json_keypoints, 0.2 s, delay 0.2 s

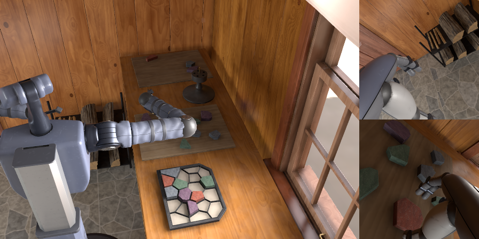R 397 -517 881, 0 0 -100, -12 -99 0, 67, tips 15 6 125, 23 87 126, 6 87 126, -10 40 66, -22 40 59. L 412 84 946, 0 0 -100, -99 -15 0, 85, tips 15 3 125, 24 -97 125, 6 -97 126, -10 -40 66, -21 -39 59. Base. Camera -1027 -313 2143, 75 -14 -64, -18 -98 0
{"right": {"points": [397.5, -516.4, 1000.5, 402.3, -473.8, 880.4, 391.8, -559.7, 880.7], "thumb": [14.9, 5.5, 124.7], "index": [23.4, 87.3, 125.7], "middle": [6.4, 87.0, 125.6], "ring": [-9.9, 40.1, 66.0], "little": [-21.8, 39.6, 59.2]}, "left": {"points": [411.8, 83.3, 1065.6, 359.7, 75.9, 945.6, 463.6, 91.4, 945.5], "thumb": [15.4, 3.3, 124.6], "index": [24.1, -96.7, 125.4], "middle": [6.5, -96.8, 125.5], "ring": [-9.9, -40.1, 66.0], "little": [-21.3, -38.6, 59.4]}, "base": [0.0, 0.0, 0.000]}

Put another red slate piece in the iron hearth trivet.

{"right": {"points": [396.9, -516.0, 973.9, 400.7, -478.7, 853.7, 392.2, -554.1, 854.0], "thumb": [14.7, 9.5, 124.7], "index": [23.4, 81.7, 125.7], "middle": [6.4, 79.1, 125.6], "ring": [-10.0, 40.2, 65.2], "little": [-21.7, 39.6, 59.3]}, "left": {"points": [411.7, 83.2, 1065.6, 359.5, 75.8, 945.7, 463.7, 91.3, 945.5], "thumb": [15.5, 3.2, 124.6], "index": [24.0, -96.9, 125.4], "middle": [6.4, -97.0, 125.5], "ring": [-9.9, -40.0, 65.5], "little": [-20.6, -38.8, 58.9]}, "base": [0.1, 0.0, -0.001]}
